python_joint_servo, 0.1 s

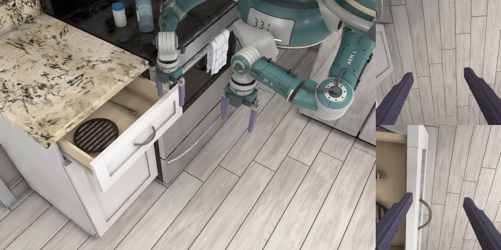R joints -6 52 -13 127 48 -99 36, 221 -270 187, 0 0 -100, 0 100 0, 80. L joints 66 11 -85 109 67 -97 96, 241 -3 246, 0 0 -100, 0 100 0, 80. Torso joints 698. Camera 883 273 999, -54 -39 -75, -57 82 -1
right.servo_j([-0.101, 0.904, -0.222, 2.210, 0.846, -1.722, 0.623])
right.gripper.move(0.080)
left.servo_j([1.143, 0.191, -1.491, 1.902, 1.171, -1.698, 1.669])
left.gripper.move(0.080)
torso.move(0.698)

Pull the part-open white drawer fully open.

right.servo_j([-0.094, 0.913, -0.207, 2.233, 0.868, -1.747, 0.635])
left.servo_j([1.159, 0.190, -1.477, 1.914, 1.192, -1.713, 1.678])
torso.move(0.680)
